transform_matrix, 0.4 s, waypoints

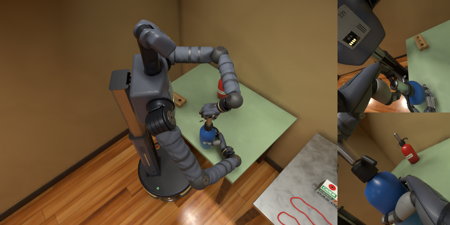R 317 -71 861, -87 47 -18, 46 88 8, 94, tips 16 -5 124, 21 108 123, 4 100 126, -13 99 122, -27 97 106. L 316 -71 1063, 0 -1 -100, 89 -46 1, 30, tips 15 -24 125, 24 -69 125, 6 -69 125, -10 -43 56, -22 -42 51. Base. Camera 140 -681 1933, -4 61 -79, 99 -5 -9
right matrix: -0.192 0.462 -0.866 0.317 0.013 0.883 0.469 -0.071 0.981 0.079 -0.175 0.861; gripper: 0.094; thumb: 0.016 -0.005 0.124; index: 0.021 0.108 0.123; middle: 0.004 0.100 0.126; ring: -0.013 0.099 0.122; little: -0.027 0.097 0.106
left matrix: 0.460 0.888 0.003 0.316 0.888 -0.459 -0.006 -0.071 -0.004 0.005 -1.000 1.063; gripper: 0.030; thumb: 0.015 -0.024 0.125; index: 0.024 -0.069 0.125; middle: 0.006 -0.069 0.125; ring: -0.010 -0.043 0.056; little: -0.022 -0.042 0.051
base: 0.000 0.000 0.000

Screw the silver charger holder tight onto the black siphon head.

right matrix: -0.198 0.461 -0.865 0.316 0.008 0.883 0.469 -0.070 0.980 0.086 -0.179 0.861; gripper: 0.079; thumb: 0.015 0.023 0.125; index: 0.021 0.099 0.126; middle: 0.004 0.087 0.126; ring: -0.012 0.091 0.123; little: -0.028 0.098 0.106
left matrix: -0.383 0.924 -0.001 0.316 0.924 0.383 0.000 -0.069 0.000 -0.001 -1.000 1.063; gripper: 0.040; thumb: 0.015 -0.019 0.124; index: 0.024 -0.073 0.125; middle: 0.006 -0.074 0.125; ring: -0.010 -0.040 0.062; little: -0.022 -0.040 0.055
base: 0.000 0.000 0.001
